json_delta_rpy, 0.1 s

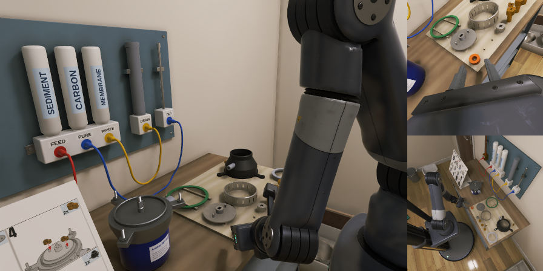R 354 129 53, 64 -52 -57, -63 -78 0, 44. Base. Camera 100 582 457, 61 -73 -29, -77 -63 -4

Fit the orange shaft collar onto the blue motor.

{"arm": {"position": {"x": 3.6, "y": -2.4, "z": -2.1}}}
